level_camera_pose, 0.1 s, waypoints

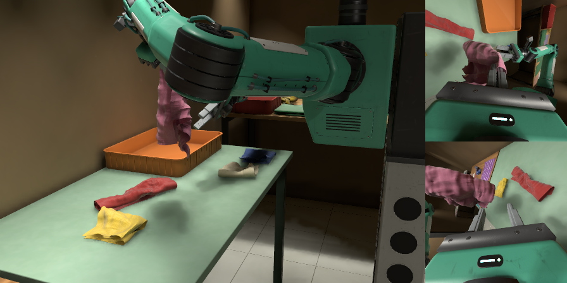R -40 264 1256, -59 40 -70, -28 71 64, 50. L -114 95 1087, 16 72 68, 54 -64 55, 2. Base. Camera 489, 0 26 97, 100 1 0
R490566564441540430472571564050 L471524522516572568554436555002 B500500500

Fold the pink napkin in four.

L471524522516572567539433563003
